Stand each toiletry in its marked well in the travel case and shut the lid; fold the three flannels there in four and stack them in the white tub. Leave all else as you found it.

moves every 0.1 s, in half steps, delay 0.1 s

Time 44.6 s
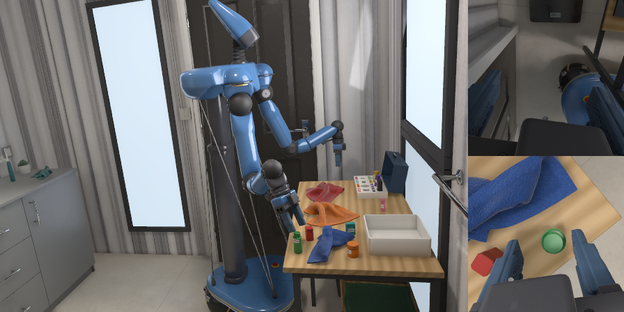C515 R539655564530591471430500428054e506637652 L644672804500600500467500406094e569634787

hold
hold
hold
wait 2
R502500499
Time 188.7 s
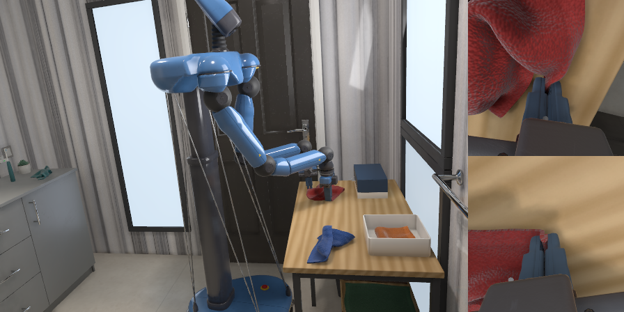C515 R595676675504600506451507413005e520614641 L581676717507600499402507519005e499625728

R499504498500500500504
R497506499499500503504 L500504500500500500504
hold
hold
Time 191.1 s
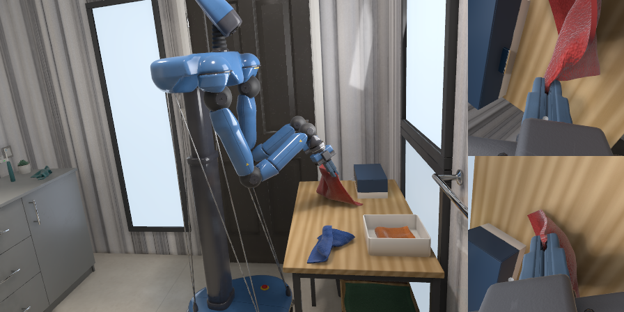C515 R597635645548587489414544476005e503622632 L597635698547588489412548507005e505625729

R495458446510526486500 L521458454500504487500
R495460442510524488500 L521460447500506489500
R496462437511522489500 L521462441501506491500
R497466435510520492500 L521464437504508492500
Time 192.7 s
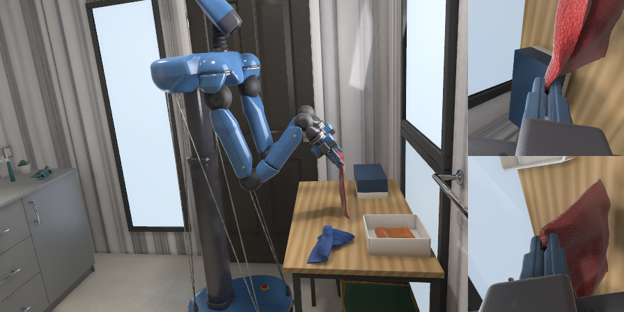C515 R595615612558580485422560519005e503623623 L608615666558580486422560519005e530623712

hold
hold
L500500500
hold
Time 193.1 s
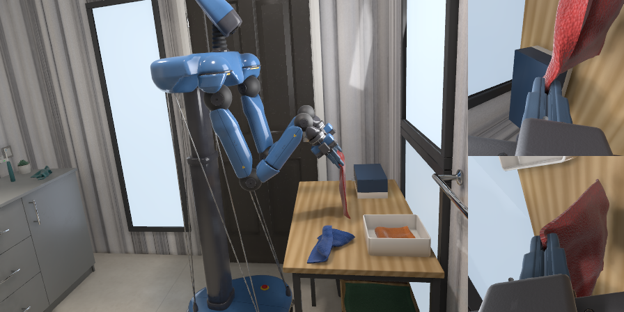C515 R595615612558580485422560519005e503623623 L608615666558580486422560519005e530623712

hold
hold
hold
hold
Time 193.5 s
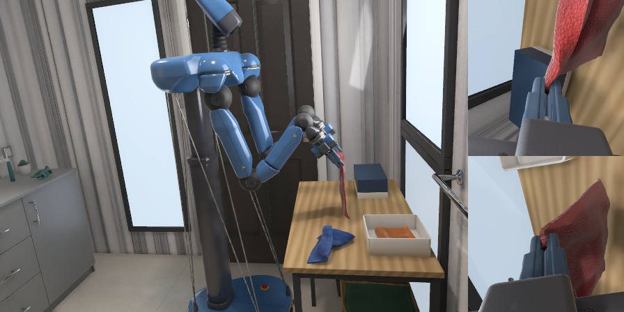C515 R595615612558580485422560519005e503623623 L608615666558580486422560519005e530623712

hold
hold
hold
hold
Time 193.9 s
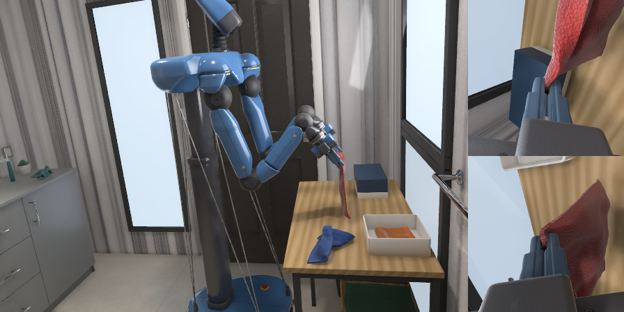C515 R595615612558580485422560519005e503623623 L608615666558580486422560519005e530623712

hold
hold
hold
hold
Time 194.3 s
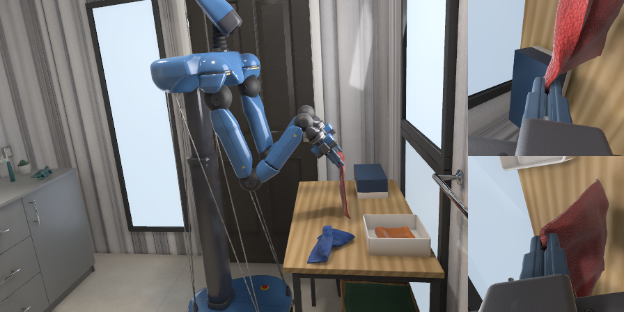C515 R595615612558580485422560519005e503623623 L608615666558580486422560519005e530623712

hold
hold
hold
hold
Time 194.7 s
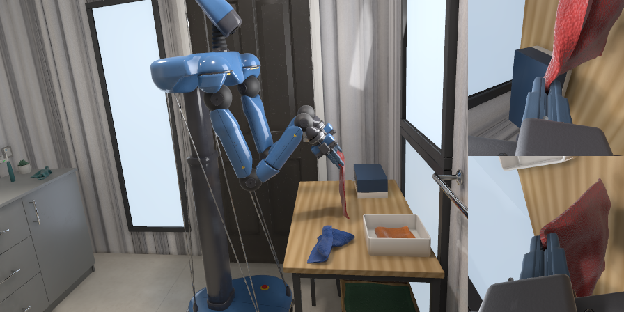C515 R595615612558580485422560519005e503623623 L608615666558580486422560519005e530623712

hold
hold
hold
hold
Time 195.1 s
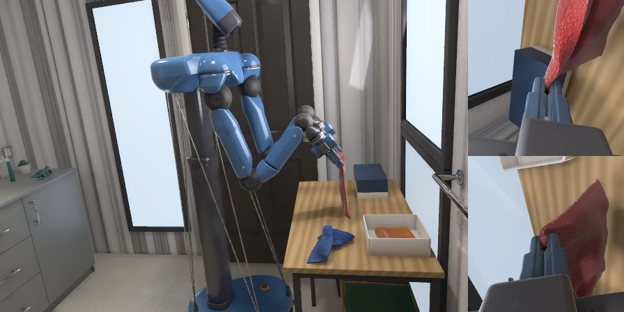C515 R595615612558580485422560519005e503623623 L608615666558580486422560519005e530623712

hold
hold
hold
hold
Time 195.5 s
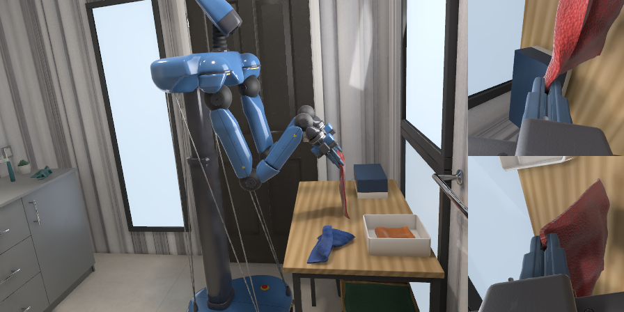C515 R595615612558580485422560519005e503623623 L608615666558580486422560519005e530623712

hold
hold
R511500489 L512500493
R525502480 L526502484500500500500
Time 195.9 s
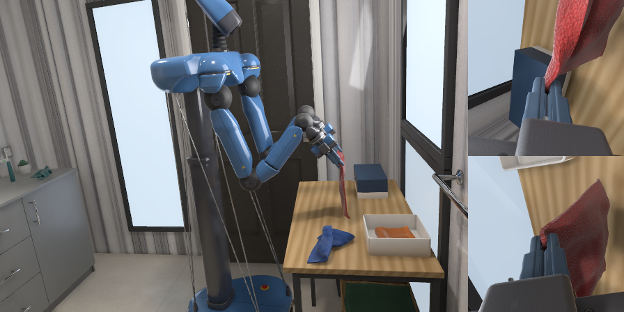C515 R595615612558580485422560519005e503623623 L609615666558580486422560519005e530623712

R536508470503500501500 L537508473501500502500
R536514465501500504500 L538514471501500504500
R517520477501500504500 L517520483501500504500
R490526491501502504500 L492526495501500504500
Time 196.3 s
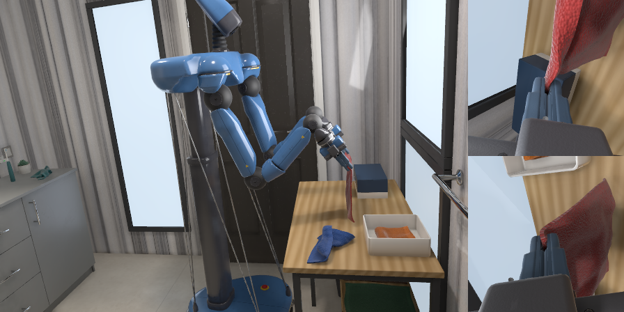C515 R602617605556581486421558519005e508621621 L616617661556581486421558520005e536622708

R465526504501502504500 L466526506500500504500
R449522513501500504500 L449522513500500504500
R445522514500500506500 L445522512502502506500
R447524511501500508500 L445524512503502507500
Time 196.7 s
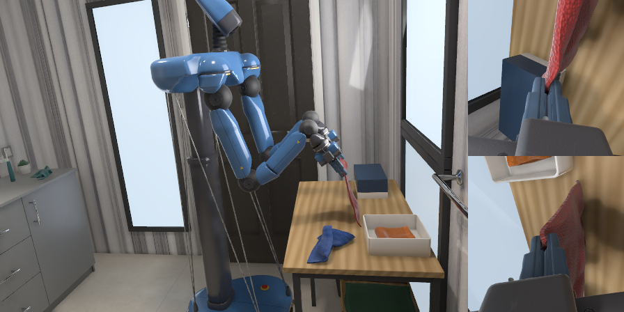C515 R594623606554583487419556520005e501623621 L608623662554583487419555520005e531623711

R448530511503500509500 L447530511503500509500
R447534511504500511500 L449534513502500510500
R447536511502500512500 L449536513502500512500
R447536513502500512500 L447536513503500514500
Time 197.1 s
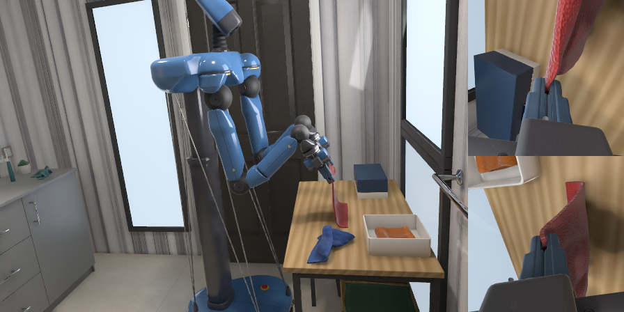C515 R583630609548587489415549521005e491625623 L596630665548587488416549521005e523625717

R447538513503502514500 L445538514505500513500
R447538513503502514500 L447538513504500511500
R449538513503500514500 L449538513503500514500
R449538513503500514500 L449538513503500514500
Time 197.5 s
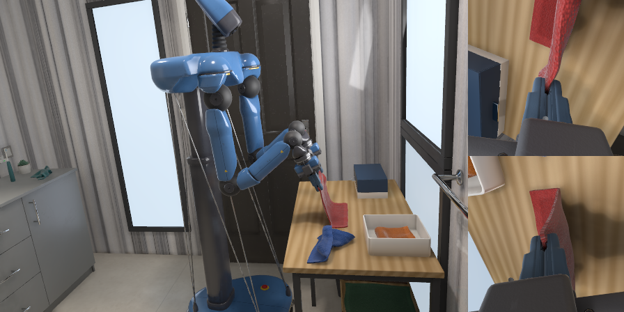C515 R571639612539592490411540523005e481626624 L585639668540591491411541522005e516626724

R451540512506500515500 L451540512504500516500
R453540511506500515500 L453540511504500516500
R453540511504500516500 L453540511504500516500
R453540511502500516500 L453540511504500516500
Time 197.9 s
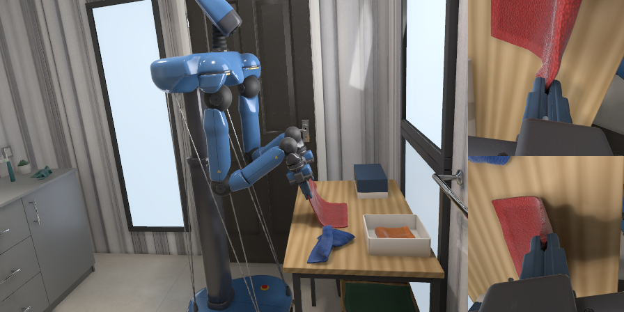C515 R560648615529596493407530524005e472626625 L574648670529595493407530523005e511626730

R453538511504500516500 L455538510504500516500
R457536510504500516500 L457536512504500516500
R467528508502500512500 L465528509502502512500
R477518507503500507500 L477520507501500508500
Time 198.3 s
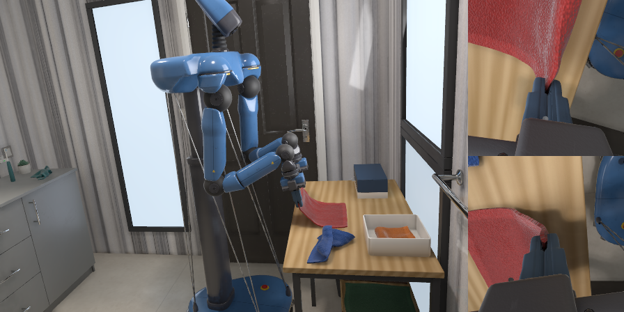C515 R550656617518598495405518524005e465625625 L564656673518598496405519524005e508625734

R488510502502500506500 L488510502
L496502501501500502500
R500500500
L502498499501500502500
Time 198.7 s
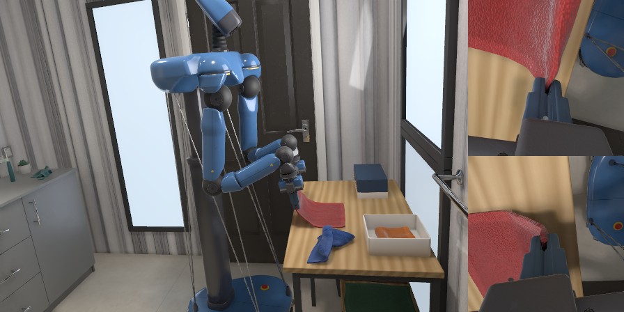C515 R548658618515599496404515524005e464625625 L562658674516599496404516524005e507625736

hold
L500500500
R502498499 L502500499
R511496496 L509496497
R521492492 L521492494501500502500
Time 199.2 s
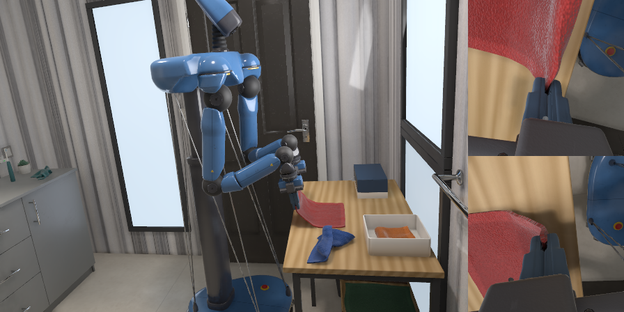C515 R548658618515599496404515524005e464625625 L562658673515599496404515524005e507625736

R536488489501500504500 L536488489501500504500
R548488484 L548486484501500504500
R551490483500500506500 L555490482501502504500
R551494483500502506500 L556496483502502506500
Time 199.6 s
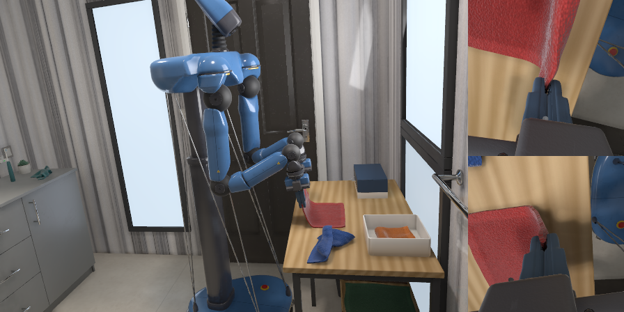C515 R555656615514599497404514524005e473626625 L569655671513599497404514524005e512626729

R550504486503502507500 L554504484503502507500
R547512489503502507500 L550512486503502507500
R544518488501504508500 L549518488502502510500
R543520488502504510500 L549520488502502510500
